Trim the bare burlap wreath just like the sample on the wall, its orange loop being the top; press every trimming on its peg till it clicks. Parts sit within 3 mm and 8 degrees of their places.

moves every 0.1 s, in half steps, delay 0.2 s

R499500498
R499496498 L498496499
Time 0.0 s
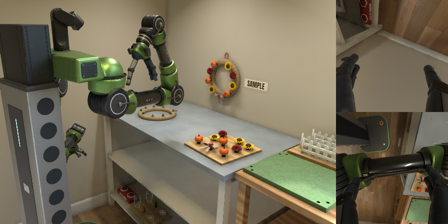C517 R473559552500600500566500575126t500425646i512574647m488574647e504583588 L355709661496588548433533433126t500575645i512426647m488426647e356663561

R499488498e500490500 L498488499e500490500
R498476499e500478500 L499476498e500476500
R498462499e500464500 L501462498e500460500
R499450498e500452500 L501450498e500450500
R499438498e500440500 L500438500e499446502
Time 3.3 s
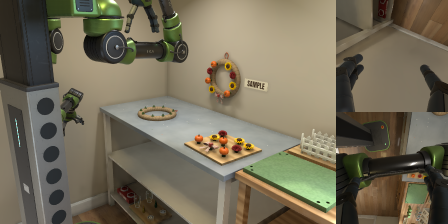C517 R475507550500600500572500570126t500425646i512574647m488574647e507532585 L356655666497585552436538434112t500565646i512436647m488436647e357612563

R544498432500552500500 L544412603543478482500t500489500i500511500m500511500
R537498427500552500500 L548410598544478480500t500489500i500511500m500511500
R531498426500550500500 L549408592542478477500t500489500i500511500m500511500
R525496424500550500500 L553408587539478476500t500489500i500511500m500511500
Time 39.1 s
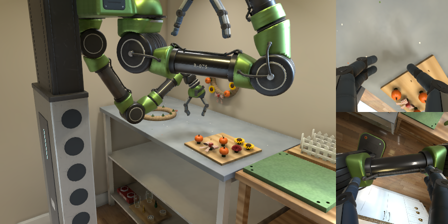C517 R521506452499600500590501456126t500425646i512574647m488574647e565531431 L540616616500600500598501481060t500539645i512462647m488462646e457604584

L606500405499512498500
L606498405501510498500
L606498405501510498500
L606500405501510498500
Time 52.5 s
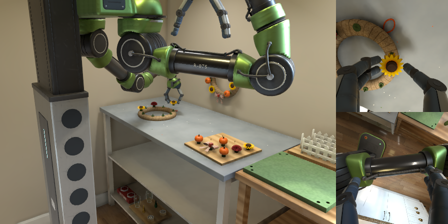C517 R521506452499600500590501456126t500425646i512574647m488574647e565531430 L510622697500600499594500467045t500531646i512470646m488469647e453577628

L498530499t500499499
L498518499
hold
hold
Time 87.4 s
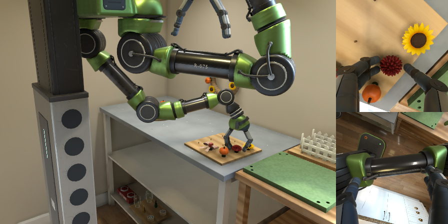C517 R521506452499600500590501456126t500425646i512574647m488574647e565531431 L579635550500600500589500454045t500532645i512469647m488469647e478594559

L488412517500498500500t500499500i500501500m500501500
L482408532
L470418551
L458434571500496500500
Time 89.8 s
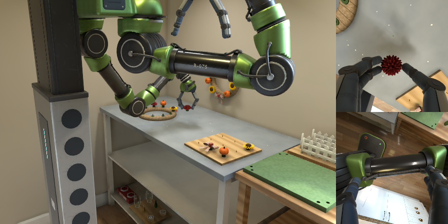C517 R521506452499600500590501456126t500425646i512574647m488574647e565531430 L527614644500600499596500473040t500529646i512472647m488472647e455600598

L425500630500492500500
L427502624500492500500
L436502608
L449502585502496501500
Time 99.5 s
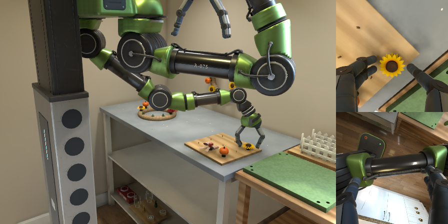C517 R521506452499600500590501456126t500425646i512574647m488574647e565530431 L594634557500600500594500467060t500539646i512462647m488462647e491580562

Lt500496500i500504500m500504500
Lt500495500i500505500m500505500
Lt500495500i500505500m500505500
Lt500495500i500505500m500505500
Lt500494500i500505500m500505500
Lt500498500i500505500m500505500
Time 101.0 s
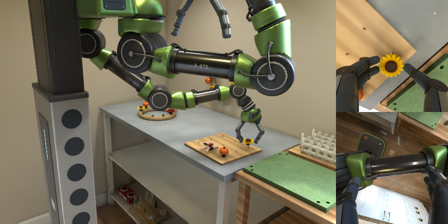C517 R521506452499600500590501456126t500425646i512574647m488574647e565530431 L594627558501600500594499467047t500532645i512468646m488468646e490581562

L426456580499494502500t500499500i500501500m500501500
L413472593499494502500
L404484605502492501500
L400492610502492501500
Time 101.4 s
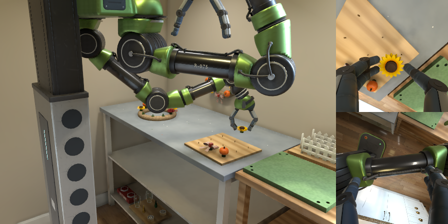C517 R521506452499600500590501456126t500425646i512574647m488574647e565530431 L586615567501600500595499468047t500532645i512468646m488468646e486585566

L397498611501492502500
L397500611499492502500
L395500612499492502500
L396500611499490502500
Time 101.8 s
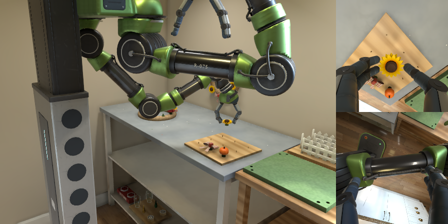C517 R521506452499600500590501456126t500425646i512574647m488574647e565531431 L571613584501600500596499473047t500532645i512468646m488468646e476594573

L396500611499490502500
L397500611499490502500
L397498613502490501500
L397498611502490501500
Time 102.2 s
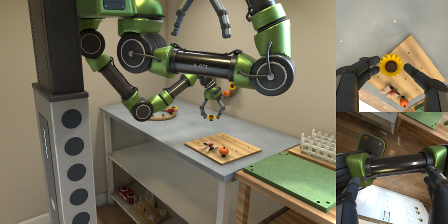C517 R521506452499600500590501456126t500425646i512574647m488574647e565531431 L555614602500600500597499478047t500532645i512468646m488468646e466600579

L396498611502490501500
L397500611499490502500
L397500611499488502500
L397500611499488502500
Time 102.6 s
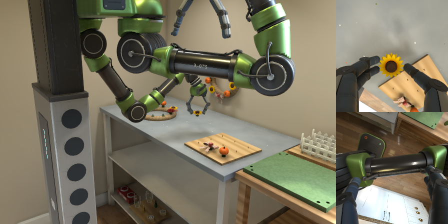C517 R521506452499600500590501456126t500425646i512574647m488574647e565531430 L539614620501600500599499483047t500532645i512468646m488468646e458603585

L396500611500488500500
L396498611500488500500
L396498611500488500500
L397498611502488501500
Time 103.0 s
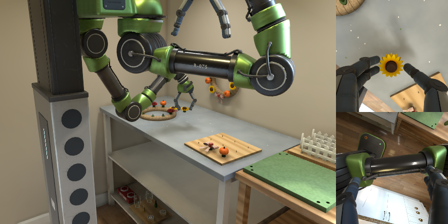C517 R521506452499600500590501456126t500425646i512574647m488574647e565531430 L523614638500600500599500489047t500532645i512468646m488468646e451604592

L398500609501488502500
L401502606502490501500
L414502591500492500500
L432504573500492500500
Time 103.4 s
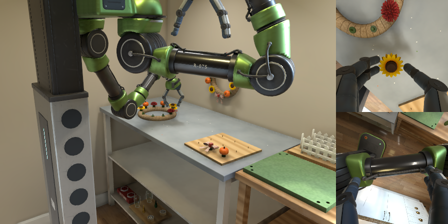C517 R521506452499600500590501456126t500425646i512574647m488574647e565531430 L506614656500600500600500496047t500532645i512468646m488468646e445604598

L457502546
hold
hold
L496500501
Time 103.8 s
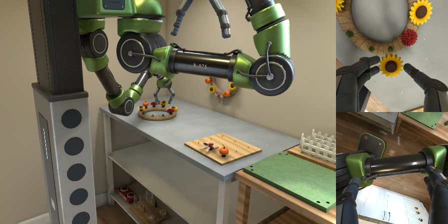C517 R521506452499600500590501456126t500425646i512574647m488574647e565531430 L495614670500600500600500501047t500532645i512468646m488468646e441602604

hold
hold
hold
L498514506
L501532511
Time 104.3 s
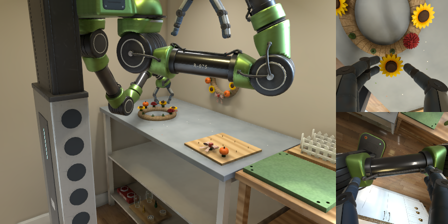C517 R521506452499600500590501456126t500425646i512574647m488574647e565531430 L494614671500600500600500501047t500532645i512468646m488468646e440602605

L501550511
L500560506
L498560501
L498554499
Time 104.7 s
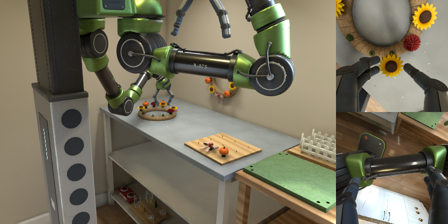C517 R521506452499600500590501456126t500425646i512574647m488574647e565531430 L494618672500600500600500501047t500532645i512468646m488468646e440602604

L498542499
L498530499
L498518499
hold
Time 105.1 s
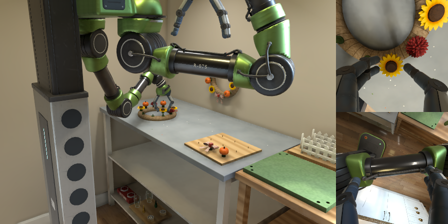C517 R521506452499600500590501456126t500425646i512574647m488574647e565531430 L494627672500600500600500501047t500532645i512468646m488468646e439604602

hold
hold
hold
Lt500501500i500499500m500499500
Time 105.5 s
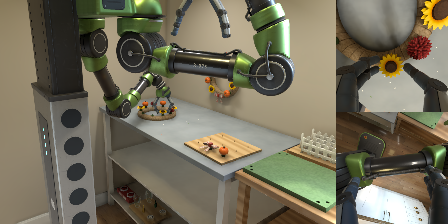C517 R521506452499600500590501456126t500425646i512574647m488574647e565531430 L494630672500600500600500501047t500532645i512468646m488468646e438604601

Lt500503500i500498500m500498500
Lt500504500i500496500m500496500
Lt500504500
hold
L498498499
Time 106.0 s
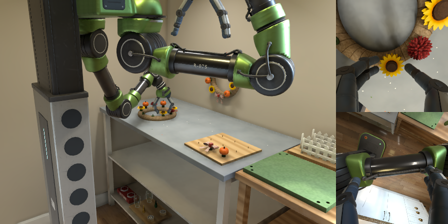C517 R521506452499600500590501456126t500425646i512574647m488574647e565531430 L494630672500600500600500501052t500535645i512466646m488466646e438605601

L496486501
L490476499
L473470500
L457474497
L447484496
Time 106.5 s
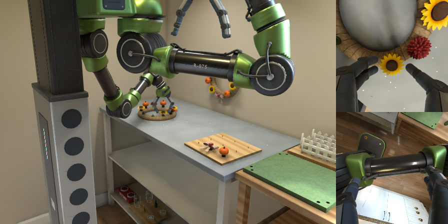C517 R521506452499600500590501456126t500425646i512574647m488574647e565531430 L494629672500600500600500501055t500537645i512465646m488465646e438604601

L449494497
L465506500
L481518501
L494530500
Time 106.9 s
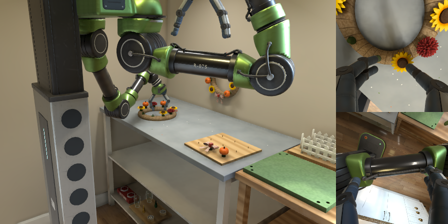C517 R521506452499600500590501456126t500425646i512574647m488574647e565531430 L487625672500600500600500501055t500537645i512465646m488465646e435605601

L498536499
L496538499
hold
Lt500501502
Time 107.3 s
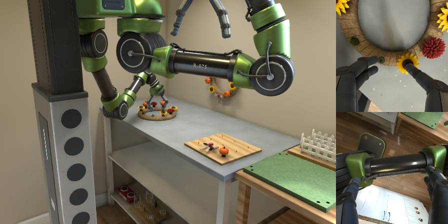C517 R521506452499600500590501456126t500425646i512574647m488574647e565531431 L485627672502600501600498501054t500536645i512465646m488465646e434606600

hold
hold
Lt500502503
L496516499t500499501i500502500m500502500
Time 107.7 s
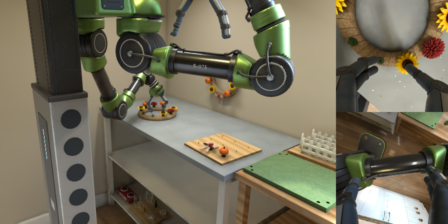C517 R521507451499600501590501456126t500425646i512574647m488574647e566531431 L485627672504600501600496501054t500536644i512465646m488465646e434606599

L497488497t500489499i500509499m500509499
L505462485497502510500t500477495i500518497m500518497
L516440467500504508500t500470491i500522495m500522495
L532430441501508504500t500506502i500496501m500496501
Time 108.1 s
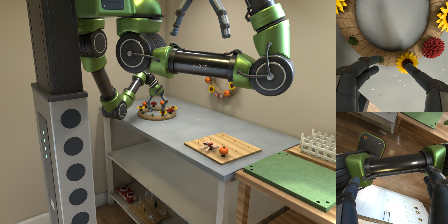C517 R521507452499600500590501456126t500425646i512574647m488574647e566531431 L485627672503600500600497501046t500532644i512469646m488469646e434606599

L547442412501510502500
L560462391499512502500
L570480379499514502500
L573492376498516499500
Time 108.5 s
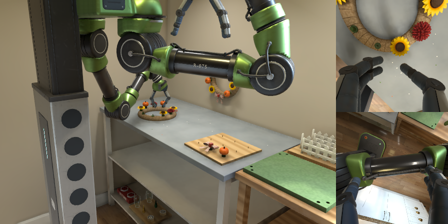C517 R521506452499600500590501456126t500425646i512574647m488574647e565531430 L490617662500600501600500497039t500528645i512472646m488472646e437606599

L574498374498516499500
L574500374498516499500t500501500
L572500371498516499500
L572500371498518499500
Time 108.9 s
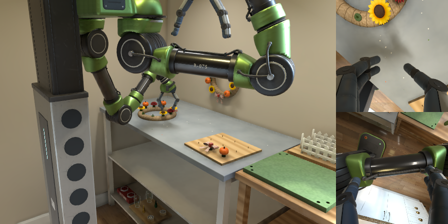C517 R521506452499600500590501456126t500425646i512574647m488574647e565531431 L502616642500600500599500488047t500532645i512469646m488469646e440609590

L572500371498518499500
L574500374498518499500
L574500374499518498500
L574498374501518498500
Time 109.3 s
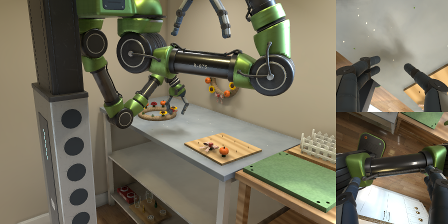C517 R521506452499600500590501456126t500425646i512574647m488574647e565531431 L514616621499600500598501479047t500533645i512469646m488469646e442610582

L572498371501518498500
L574498372500516500500
L574500372498516499500
L574500374498516499500
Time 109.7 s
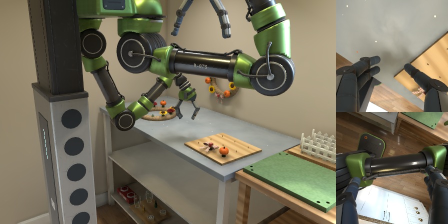C517 R521506452499600500590501456126t500425646i512574647m488574647e565531431 L527616600500600501595501469047t500533645i512469646m488469646e446610576

L574498374499516498500
L572498373499516498500
L572498373499514498500
L572500373498514499500
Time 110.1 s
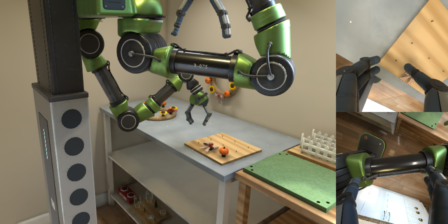C517 R521506452499600500590501456126t500425646i512574647m488574647e565531431 L539616579499600501592501461047t500533645i512469646m488469646e453609570

L574500372498514499500
L572504373498514499500
L571508375499512498500
L563516389499510498500
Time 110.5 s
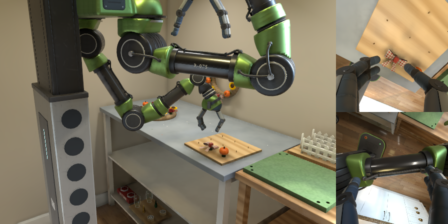C517 R521506452499600500590501456126t500425646i512574647m488574647e565531431 L551616559499600500589501454047t500533645i512469646m488469646e461605564

L549524413501508498500
L532526441501506498500
hold
hold
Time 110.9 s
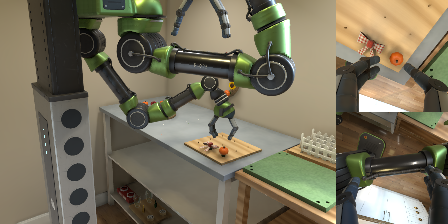C517 R521507452499600500590501456126t500425646i512574647m488574647e565531431 L561619541499600500586501449047t500533645i512469646m488469646e468601557

hold
L498500499
hold
L498504499
L496528499
